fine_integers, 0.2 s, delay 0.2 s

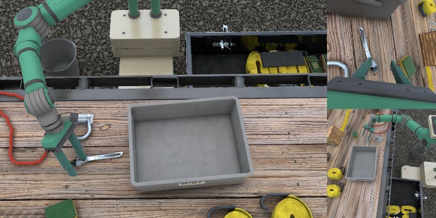R 768 -187 473, 45 29 -85, 89 -27 38, 70. Camera 1189 123 1675, -47 -1 -88, 1 100 -1
76848,-18746,47317,23007,18651,8522,6981

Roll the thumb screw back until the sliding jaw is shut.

76721,-19532,46434,23018,18582,8520,6981
